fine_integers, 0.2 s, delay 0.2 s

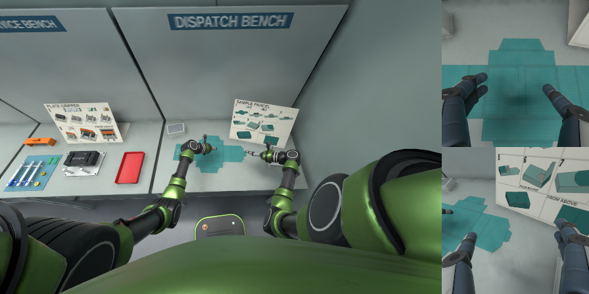R 529 -299 141, 76 23 -61, 25 -97 -6, 126, tips 0 -75 146, 12 74 147, -12 74 147. L 614 24 82, 54 -8 -84, -23 -97 -5, 92, tips 0 55 146, 12 -54 147, -12 -54 147. Base. Camera 99 -9 967, 49 -6 -87, -12 -99 0
52914,-29895,14133,-26708,-2963,-12928,12610,0,-7483,14560,1151,7361,14675,-1152,7361,14675,61367,2439,8153,29729,-3624,8814,9200,0,5517,14583,1152,-5394,14669,-1151,-5394,14669,0,0,0

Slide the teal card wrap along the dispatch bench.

52919,-29900,14127,-26705,-2970,-12930,12610,0,-7483,14560,1151,7360,14675,-1151,7360,14675,61127,750,4424,29841,-3777,8629,9332,0,5583,14573,1152,-5467,14657,-1152,-5466,14657,-1,-1,0
